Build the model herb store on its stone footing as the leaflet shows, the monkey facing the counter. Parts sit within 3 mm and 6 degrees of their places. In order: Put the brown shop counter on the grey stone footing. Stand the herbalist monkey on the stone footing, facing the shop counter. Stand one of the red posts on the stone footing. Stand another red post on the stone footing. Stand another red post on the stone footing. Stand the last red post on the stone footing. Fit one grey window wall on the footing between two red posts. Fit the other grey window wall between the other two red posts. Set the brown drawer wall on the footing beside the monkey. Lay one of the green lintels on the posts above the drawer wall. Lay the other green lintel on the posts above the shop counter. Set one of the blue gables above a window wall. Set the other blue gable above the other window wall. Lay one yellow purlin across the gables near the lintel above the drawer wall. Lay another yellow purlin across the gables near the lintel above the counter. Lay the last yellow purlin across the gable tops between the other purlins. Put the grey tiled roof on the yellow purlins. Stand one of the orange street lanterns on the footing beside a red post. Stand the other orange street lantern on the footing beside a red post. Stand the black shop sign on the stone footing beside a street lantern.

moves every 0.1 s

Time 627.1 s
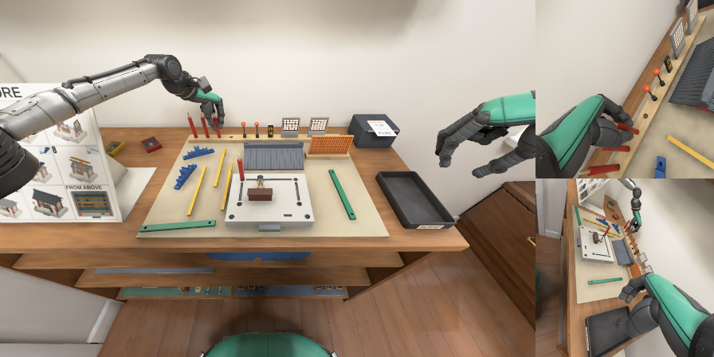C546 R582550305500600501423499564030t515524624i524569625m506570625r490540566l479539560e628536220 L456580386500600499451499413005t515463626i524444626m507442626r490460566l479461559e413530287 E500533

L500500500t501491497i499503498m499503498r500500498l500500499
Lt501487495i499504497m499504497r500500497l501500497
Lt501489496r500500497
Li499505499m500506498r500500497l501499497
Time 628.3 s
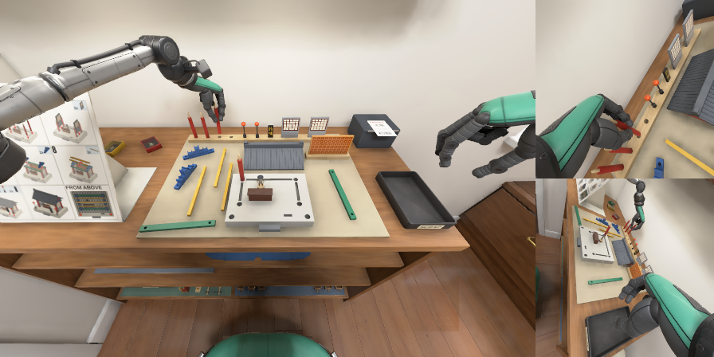C546 R582550305500600501423499564030t515524624i524569625m506570625r490540566l479539560e628536220 L460570383500600499451499413002t515461624i524445626m506442625r490459557l479460552e412527287 E500533

L532476472497500499500
L538481467496500499500
L540484465496500499500r500499499l500499499
L540487465496500499500
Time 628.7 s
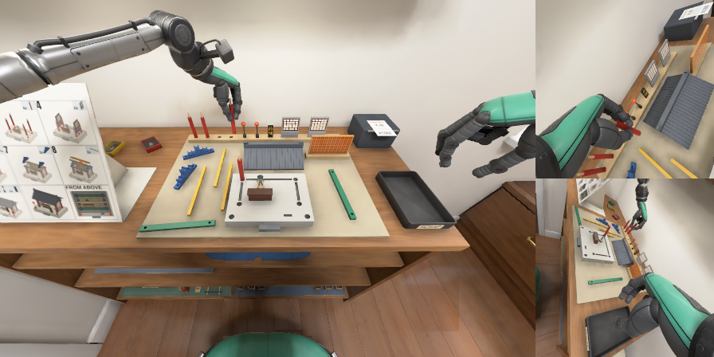C546 R582550305500600501423499564030t515524624i524569625m506570625r490540566l479539560e628536220 L475562368501600494451495413002t515461624i524445625m506442625r490458556l478458551e410521285 E500533

L540490465496501499500e503488499
L541492464496501499500
L541493464496500499500
L541495464496500499500
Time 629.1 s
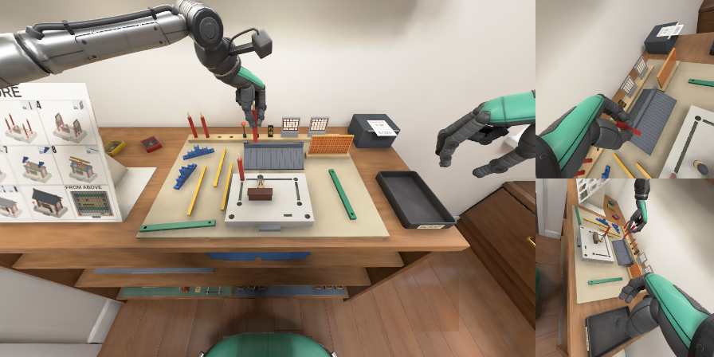C546 R582550305500600501423499564030t515524624i524569625m506570625r490540566l479539560e628536220 L493559353503599488450491414002t515461624i524445625m506442625r490458556l478458551e412516285 E500533

L541496464496500499500
L541500464496500499500e515490504
L541503465497500499500
L538508467497500499500
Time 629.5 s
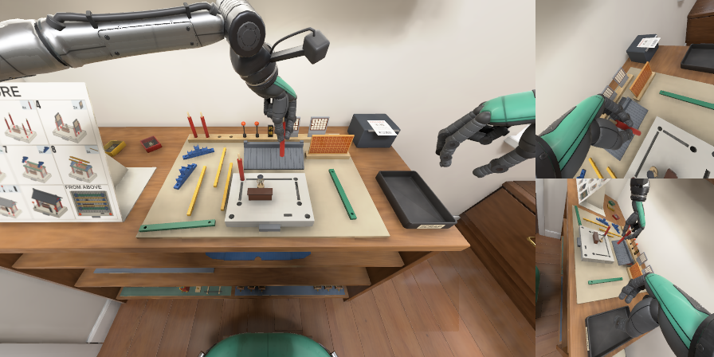C546 R582550305500600501423499564030t515524624i524569625m506570625r490540566l479539560e628536220 L510559338504599484450488414002t515461624i524445625m506442625r490458556l478458551e418513287 E500533

L534513470497500499500
L522520480497500499500
L510523491
L503521498
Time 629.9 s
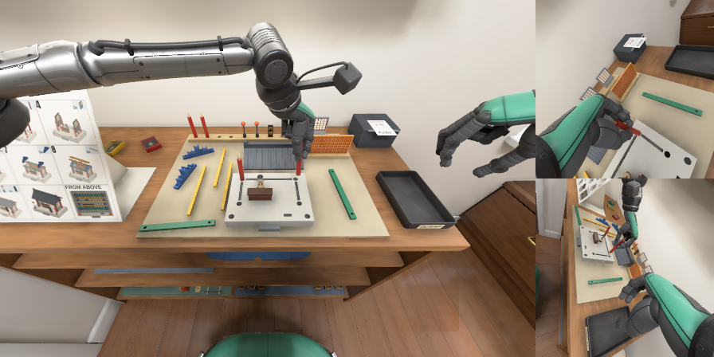C546 R582550305500600501423499564030t515524624i524569625m506570625r490540566l479539560e628536220 L518568331504598481450485414002t515461624i524445625m506442625r490458556l478458551e423515289 E500533

L500517500
L500509500
hold
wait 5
L499500501501500500500
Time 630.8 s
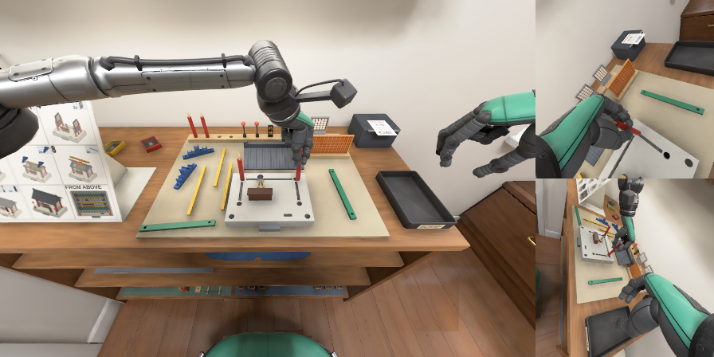C546 R582550305500600501423499564030t515524624i524569625m506570625r490540566l479539560e628536220 L518571331505598481450485414002t515461624i524445625m506442625r490458556l478458551e423517289 E500533

L498502502502500499500
L498503503502500499500e496498498
L498503504502501499500
L498503504502501499500
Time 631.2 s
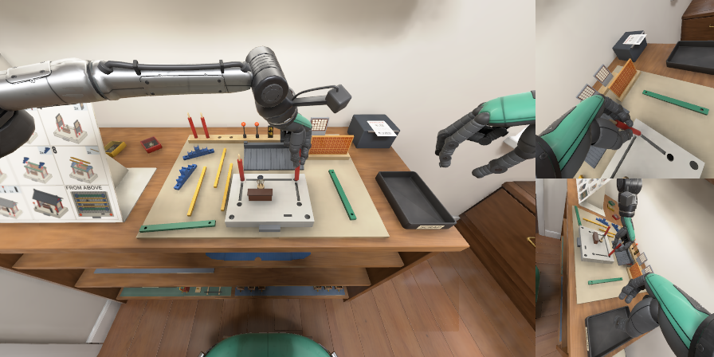C546 R582551306500600501423499564030t515524624i524569625m506570625r490540566l479539560e628536220 L518572332506598483450488414002t515461624i524445625m506442625r490458556l478458551e422517289 E500533

L498505502
L499504500501500499500t500491497i498505498m500506497r500499500
L500502501
hold
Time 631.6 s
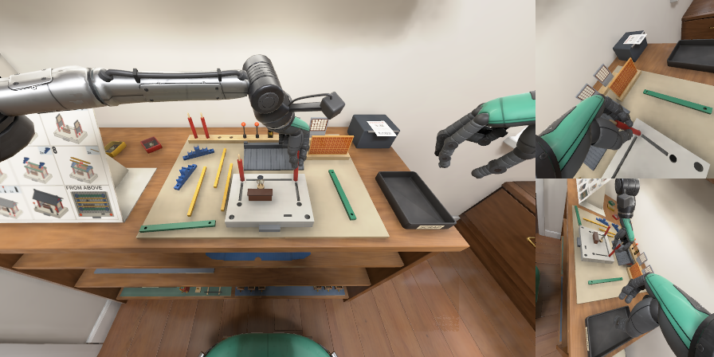C546 R582551305500600501423499564030t515524624i524569625m506570625r490540566l479539560e628536220 L517574333507599485449490414002t515461624i523445625m506442625r490457556l478458551e421518289 E500533

L500500502
hold
L499500502
L499500501501500501500
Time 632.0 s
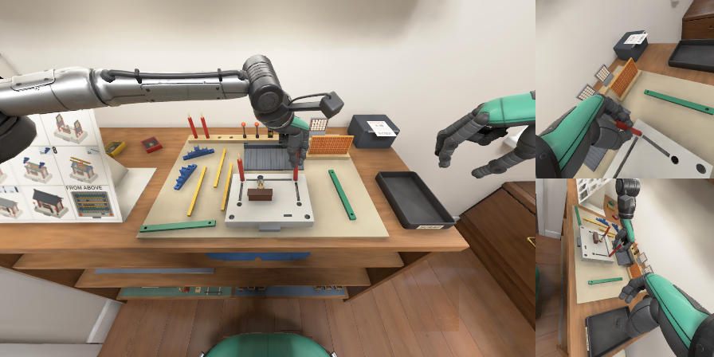C546 R582551306500600501423499564030t515524624i524569625m506570625r490540566l479539560e628536220 L517574334507599485449490414002t515461624i523445625m506442625r490457556l478458551e421518289 E500533

L501499497505500501500
L502499494508500502500
L502500493510500503500
L502501493510500503500
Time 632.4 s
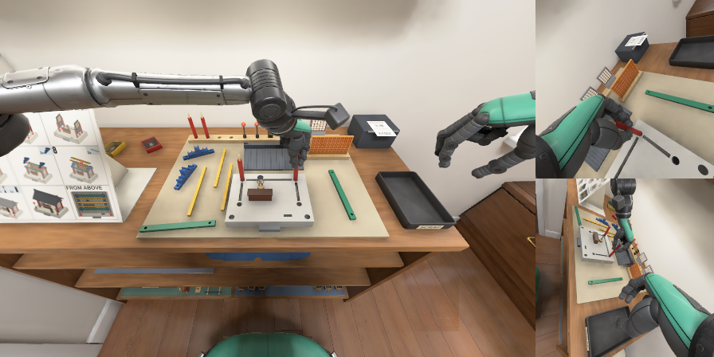C546 R582551306500600501423499564030t515524624i524569625m506570625r490540566l479539560e628536220 L517575332504600495450497414002t515461624i523445625m506442625r490457556l478458551e421517289 E500533

L502501493509500502500
L501502495506500501500
L500504497502500501500
L500505499
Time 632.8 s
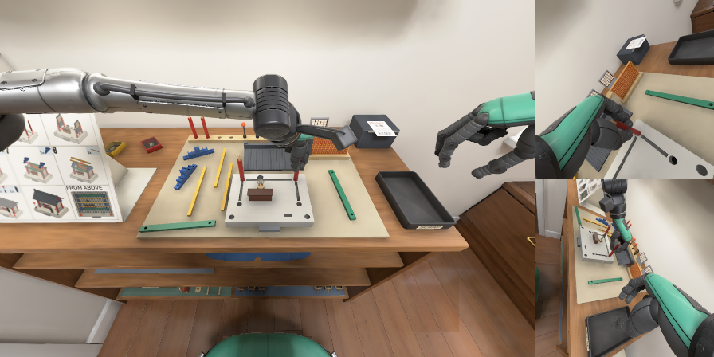C546 R582551306500600501423499564030t515524624i524569625m506570625r490540566l479539560e628536220 L518576331502600503450504414002t515461624i523445625m506442625r490457556l478458551e421516289 E500533

L500504500
L500504500
L500504500
L500504500e501498500
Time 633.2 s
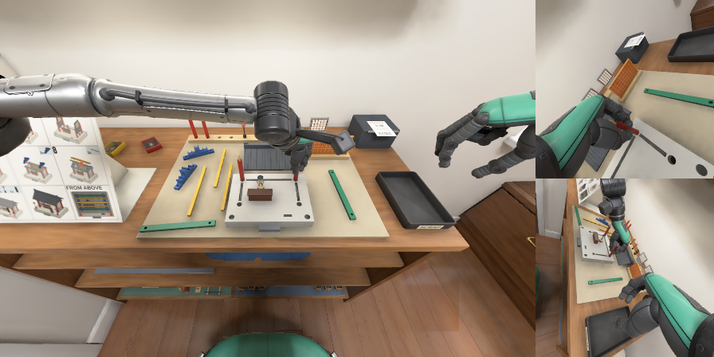C546 R582551306500600501423499564030t515524624i524569625m506570625r490540566l479539560e628536220 L518578331502600503449504414002t515461624i523445625m506442625r490457556l478458551e422517289 E500533

L500503500
L500502499
hold
hold
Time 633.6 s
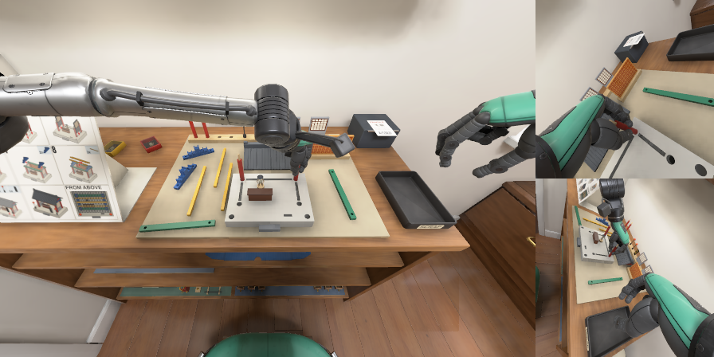C546 R582550305500600501423499564030t515524624i524569625m506570625r490540566l479539560e628536220 L518578330501600503449503414002t515461624i523445625m506442625r490457556l478458551e422516289 E500533

hold
Lt500495499i500502500m500503499
Lt499500500i500501500m500501500
Lt500501500i500499500m500499500
Lt500501500i500498500m500498500
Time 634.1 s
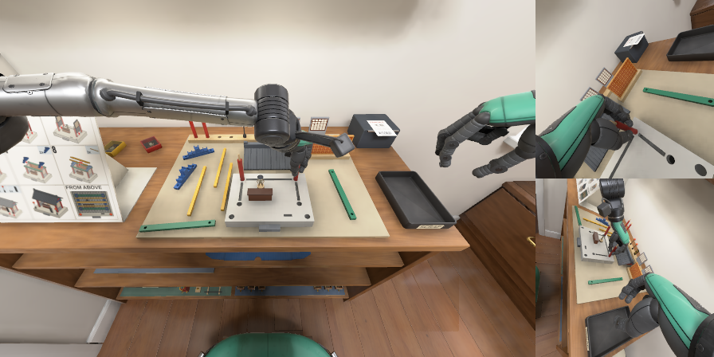C546 R582550305500600501423499564030t515524624i524569625m506570625r490540566l479539560e628536220 L518578330502600503449504414005t514463625i524445625m506441625r490457556l478458551e422516289 E500533

Lt500502500i500497500m500498500
Lt500502500i500497500m500497500
Lt500509500i500491500m500492500r500500503l500502503
Lm500493500r500501504l500501503
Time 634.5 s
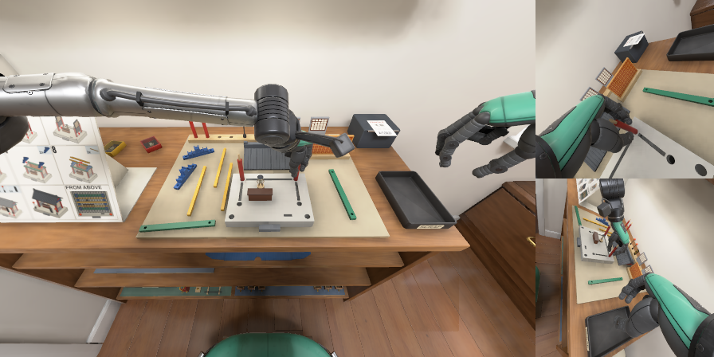C546 R582550305500600501423499564030t515524624i524569625m506570625r490540566l479539560e628536220 L518578330502600503449503414017t514468625i524438625m506434625r490457558l478459552e422516289 E500533

Lt501507500m500497500r500503505l501502505
Lr500502505l501500503
Li500499500r500500504l500500503
Lr500499503l500500502
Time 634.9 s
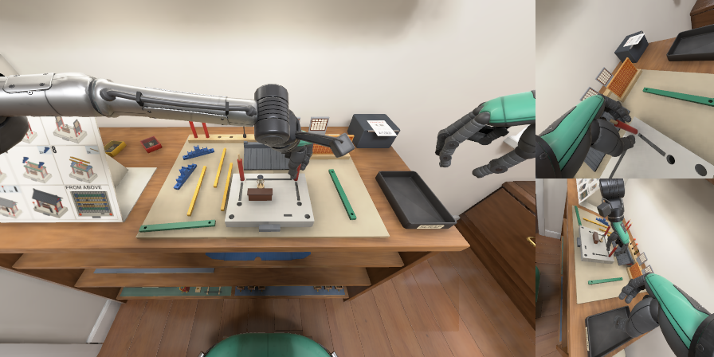C546 R582550305500600501423499564030t515524624i524569625m506570625r490540566l479539560e628536220 L518578330502600503449503414024t515473625i524434625m506433625r490459564l478460557e422516289 E500533

Lr500500502
Ll500500501
Lr500501501l500500501
Lr500500501
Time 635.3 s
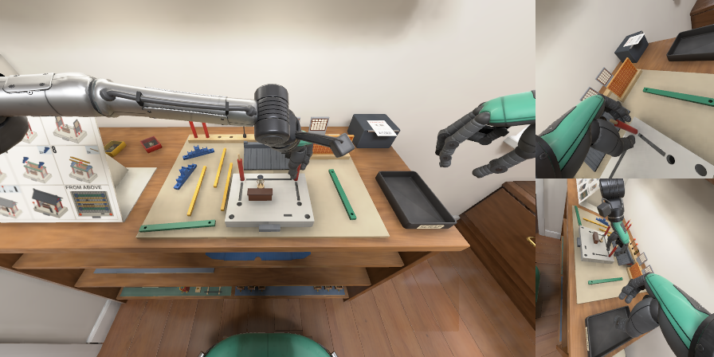C546 R582550305500600501423499564030t515524624i524569625m506570625r490540566l479539560e628536220 L518578330502600503449503414024t515473625i524434625m506433625r490460565l478460558e422516289 E500533

Lr500500501
Ll501501501
L500498500
L500490500
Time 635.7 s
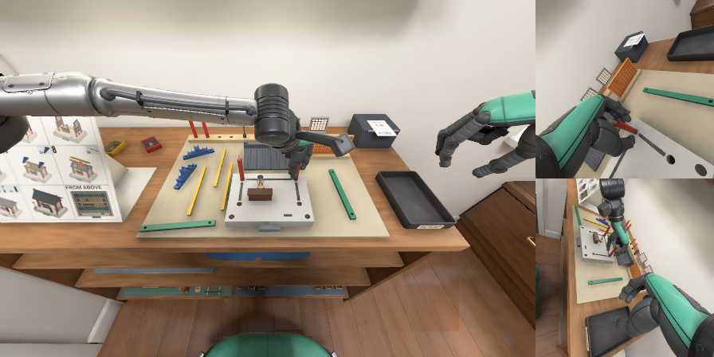C546 R582550305500600501423499564030t515524624i524569625m506570625r490540566l479539560e628536220 L518578330501600503449503414024t515473625i524434625m506433625r490460566l479461559e422516289 E500533

L500480500
L499470500
L498463500500499500500t500502500i500498500m500498500
L493457504500497500500e496481493
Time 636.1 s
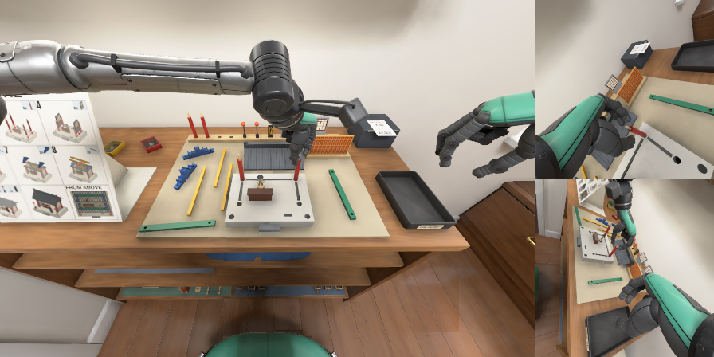C546 R582550305500600501423499564030t515524624i524569625m506570625r490540566l479539560e628536220 L517565331502600503450504413026t515474625i524433625m506432625r490460566l479461559e421512287 E500533

L485456510500494500500e495480491
L473463518499489500500
L462474524499485500500
L456483529499484500500
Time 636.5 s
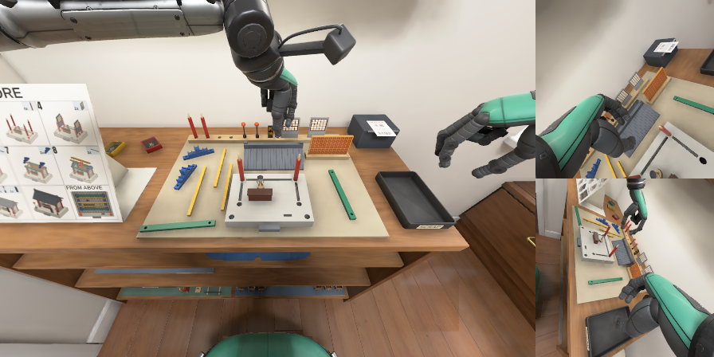C546 R582551305500600501423499564030t515524624i524569625m506570625r490540566l479539560e628536220 L505551339501600503466503406028t515475625i524432625m506431625r490460566l479461559e417506284 E500533

L455488530499484500500e485498492
L455493530500483500500e487499493
L454496530500483501500e489500494
L454499531499483501500e490502495
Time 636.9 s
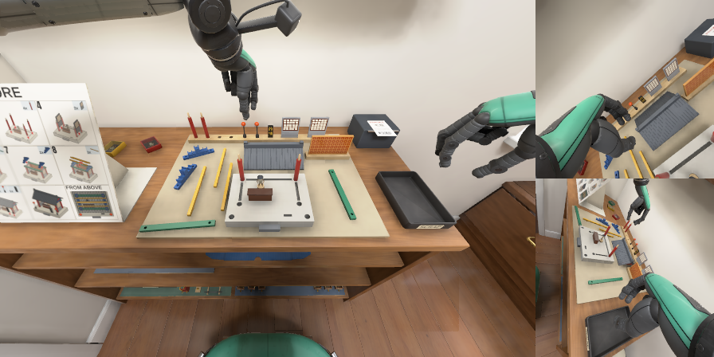C546 R582550305500600501423499564030t515524624i524569625m506570625r490540566l479539560e628536220 L485548352501600502490502401028t515475625i524432625m506431625r490460566l479461559e411506281 E500533

L454500531499483500500e492502496
L454503530500483500500e493503497
L454505530500484500500e495505499
L454507530500484501500e498506501
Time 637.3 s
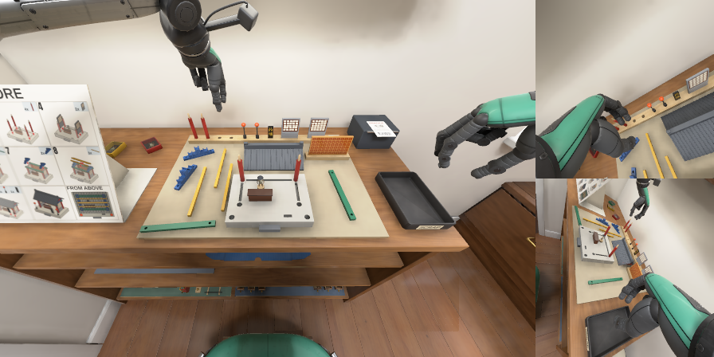C546 R582551306500600501423499564030t515524624i524569625m506570625r490540566l479539560e628536220 L466550365501600501514501401028t515475625i524432625m506431625r490460566l479461559e408508280 E500533

L454509530500484501500e500506502
L455512530500484500500
L456514529500484500500
L458519527500484500500
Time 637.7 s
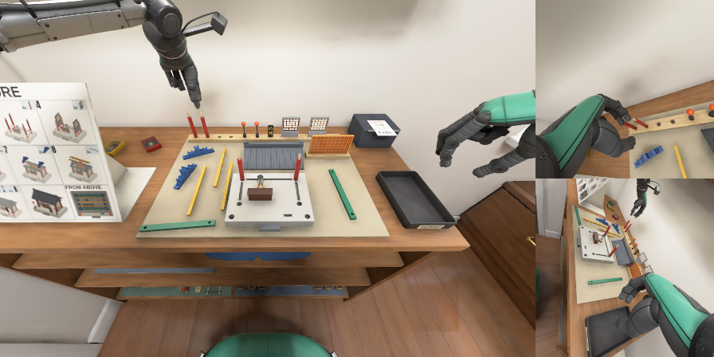C546 R582550305500600501423499564030t515524624i524569625m506570625r490540566l479539560e628536220 L447555378500600500537500407028t515475625i524432625m506431625r490460566l479461559e409511281 E500533

L462524526500486500500
L471529520500490500500
L480531513500493500500e505513506
L490526506e502508503
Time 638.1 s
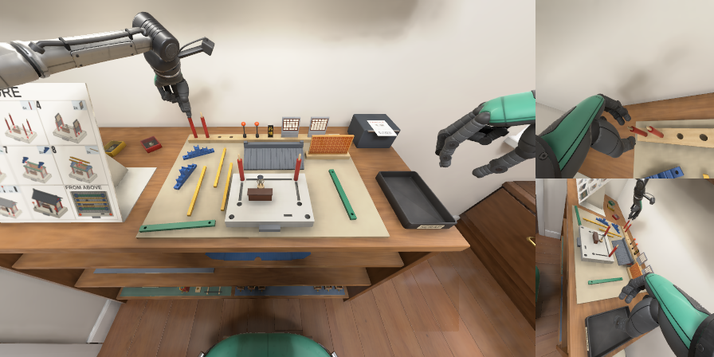C546 R582550305500600501423499564030t515524624i524569625m506570625r490540566l479539560e628536220 L435567385501600499550499413028t515475625i524432625m506431625r490460566l479461559e412517285 E500533

L497518502
L501510500
hold
hold
hold
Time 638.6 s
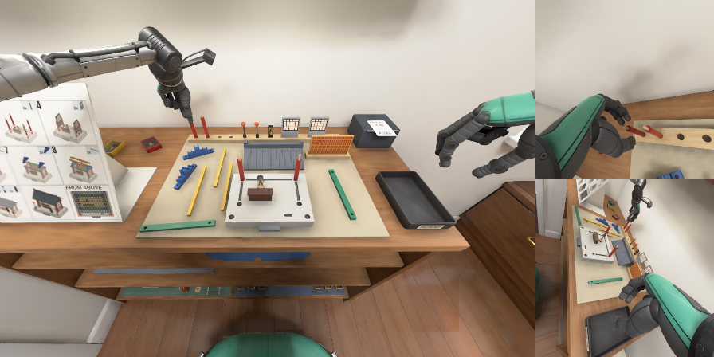C546 R582550305500600501423499564030t515524624i524569625m506570625r490540566l479539560e628536220 L435571385501600500550499413028t515475625i524432625m506431625r490460566l479461559e412519285 E500533

hold
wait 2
L500505500
L501512500500500501500
L501515500
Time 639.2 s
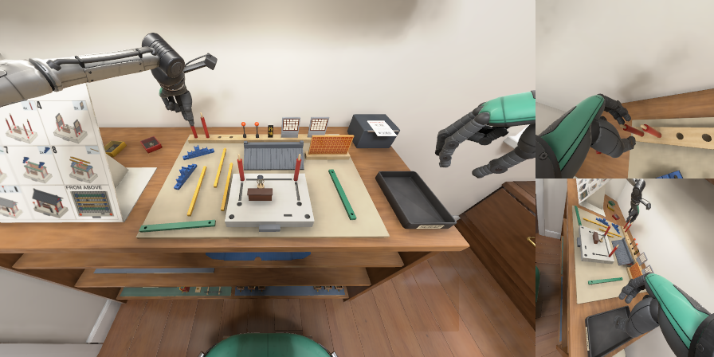C546 R582550305500600501423499564030t515524624i524569625m506570625r490540566l479539560e628536220 L436574386500600500550500413028t515475625i524432625m506431625r490460566l479461559e412520286 E500533

L501514500
L500512500
L500510499
L500506499
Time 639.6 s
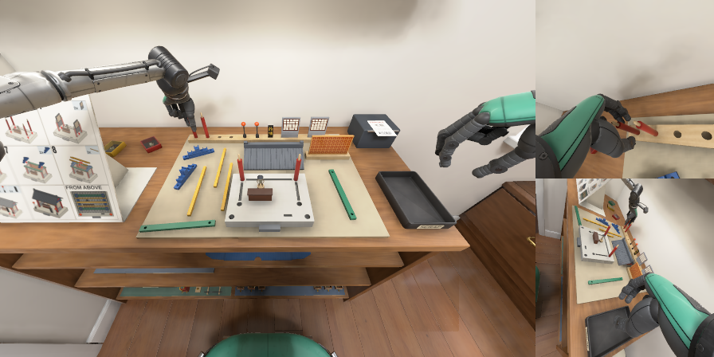C546 R582550305500600501423499564030t515524624i524569625m506570625r490540566l479539560e628536220 L436579385500600500549500413028t515475625i524432625m506431625r490460566l479461559e412522286 E500533

hold
L499500500
Lt500495500i500503500m500503500
Lt500493500i500505500m500505500
L500499500i500505500m500505500
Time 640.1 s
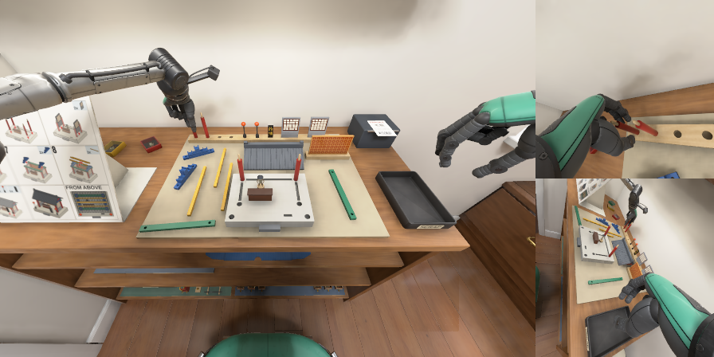C546 R582550305500600501423499564030t515524624i524569625m506570625r490540566l479539560e628536220 L435580385500600500550500413022t515471625i524434625m506434625r490460566l479461559e412522286 E500533

Lt500494500i500505500m500505500
Lt500495500i500505500m500505500
Lt500495500i500505500m500505500
Lt500494500i500506500m500506500
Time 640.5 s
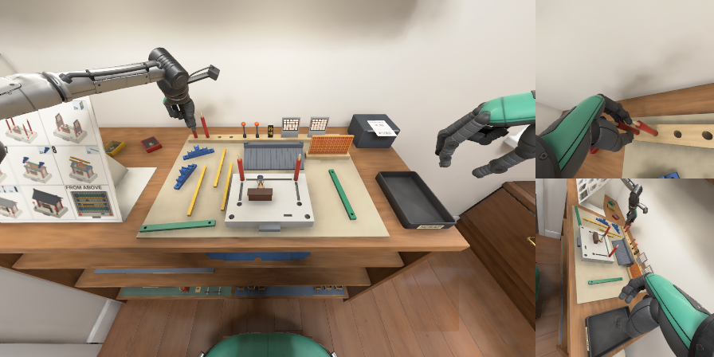C546 R582550305500600501423499564030t515524624i524569625m506570625r490540566l479539560e628536220 L435579385500600500550500413009t515464625i524441626m506440626r490460566l479461559e412522286 E500533

Lt500494500i500506500m500506500
Lt500499500m500503500
Lt500494498i499502499m500502499
Lt501489496i499503498m500503497r500500497l500500498
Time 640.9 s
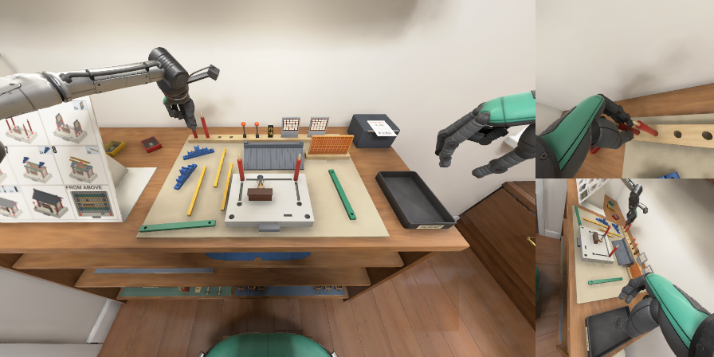C546 R582550305500600501423499564030t515524624i524569625m506570625r490540566l479539560e628536220 L436579385500600500550500413005t515464625i524444626m506443626r490460566l479461559e412522286 E500533

Lt501487495i499503498m500504497
Lt501489496i499505498r500500497l501500497
Lt501491497m500506498r500500497
Lr500500497l501499498
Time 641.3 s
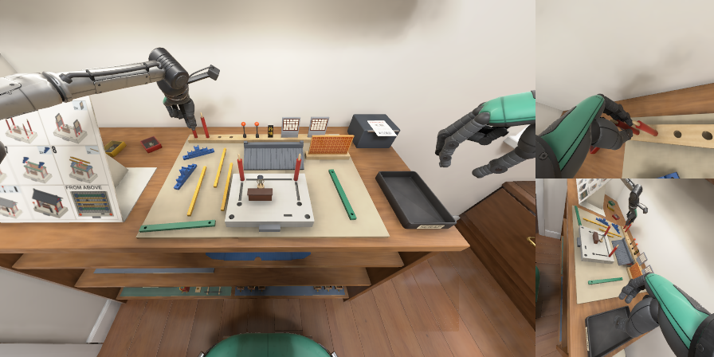C546 R582550305500600501423499564030t515524624i524569625m506570625r490540566l479539560e628536220 L436579385500600500550500413003t515461624i524444625m507442626r490460562l479461556e412522286 E500533

Li498505498m499506497r500500497l500500498
hold
L500498500r500500497l500500498
L500492500
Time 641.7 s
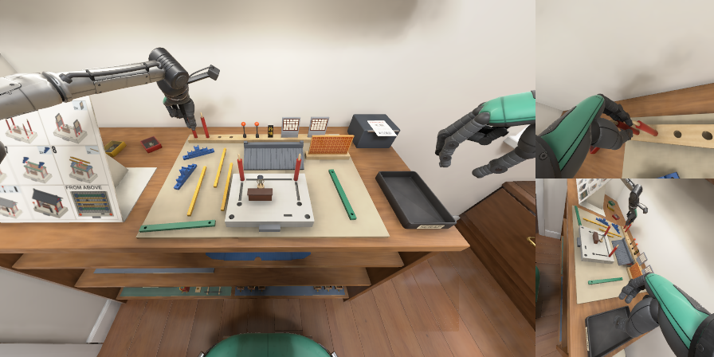C546 R582550305500600501423499564030t515524624i524569625m506570625r490540566l479539560e628536220 L436579385500600500550500413003t515461624i524444625m506443625r490460559l479461554e412522286 E500533

L500485499
L502475497500501500500r499499498l500499498
L506468494499503499500e498485496
L515463486499508499500e492481491
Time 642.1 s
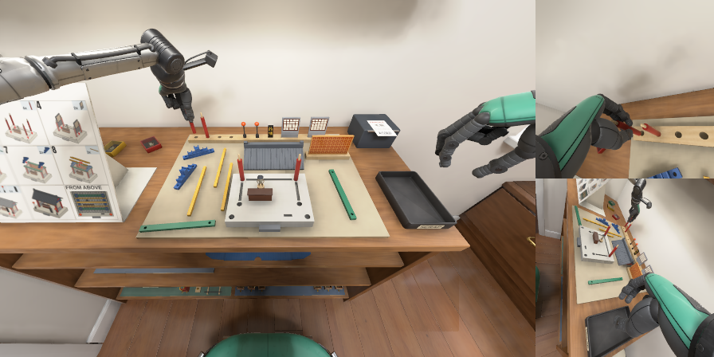C546 R582550305500600501423499564030t515524624i524569625m506570625r490540566l479539560e628536220 L437570384501600499548499412003t515461624i524444625m506443625r490459557l479459552e411518285 E500533

L525462477499513498500t500491497m500504498r500498499l500499499e487483489
L532467471499516498500e484486486
L535473467499518498500e485487487
L538480465498518498500
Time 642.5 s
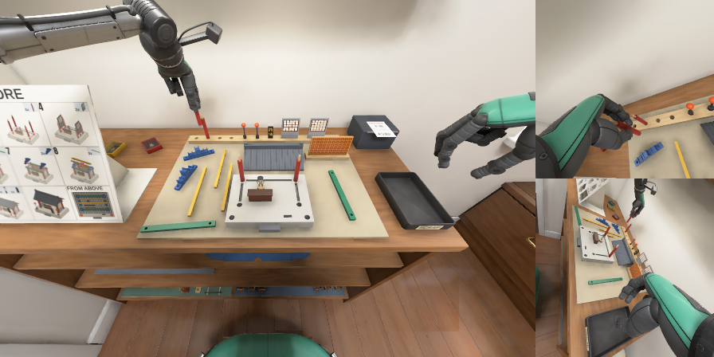C546 R582551306500600501423499564030t515524624i524569625m506570625r490540566l479539560e628536220 L449557373502600498528498404003t515461624i524444625m506443625r490458556l478458551e405512280 E500533

L540484464498519497500
L541488464498519497500
L541490463498519498500
L541493463497519498500e499495497
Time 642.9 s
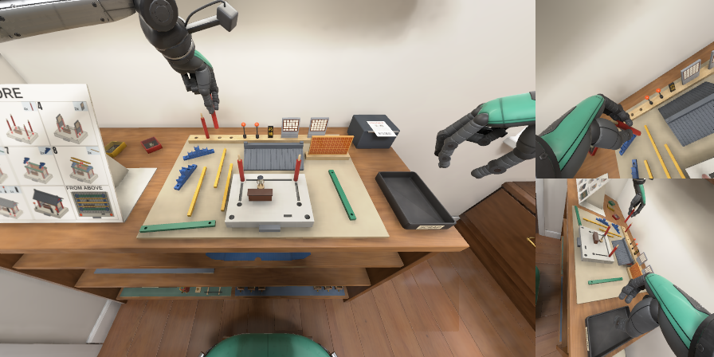C546 R582551306500600501423499564030t515524624i524569625m506570625r490540566l479539560e628536220 L466551358505600495501495400003t515461624i524444625m506443625r490458556l478458551e402510277 E500533

L541495463497519498500
L542497463497519498500
L542499463497518498500
L542502462497518498500
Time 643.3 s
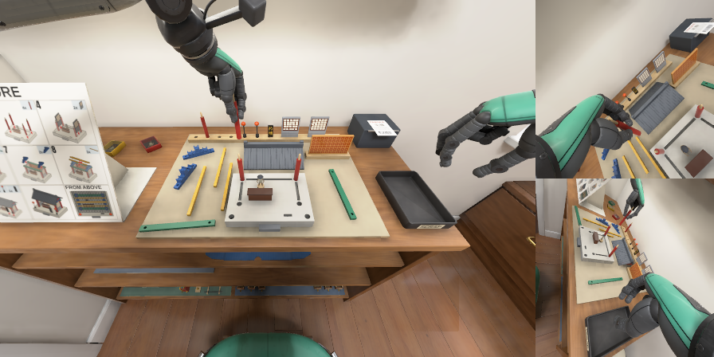C546 R582550305500600501423499564030t515524624i524569625m506570625r490540566l479539560e628536220 L484549342505599490474492404003t515461624i524444625m506443625r490458556l478458551e403509277 E500533

L542503463497519498500e509499506
L542505463497519499500e512497507
L541508463497518499500
L541513464497518499500
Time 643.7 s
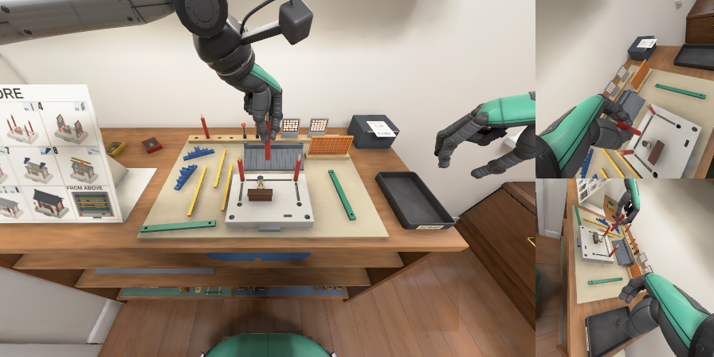C546 R582551306500600501423499564030t515524624i524569625m506570625r490540566l479539560e628536220 L501552326503599485449489415003t515461624i524444625m506443625r490458556l478458551e408509280 E500533

L539516466497517499500
L535522469497516499500
L530527473498513500500e518508511
L519529483499508500500e510507507
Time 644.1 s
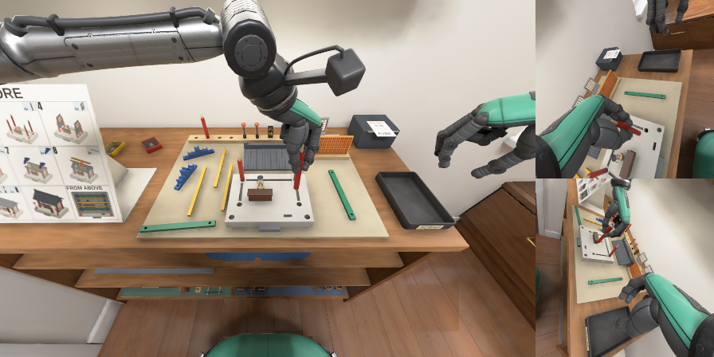C546 R582551306500600501423499564030t515524624i524569625m506570625r490540566l479539560e628536220 L516561313499598481431486429003t515461624i524444625m506443625r490458556l478458551e416512285 E500533

L508528493
L501524499
L499517500
L499509500
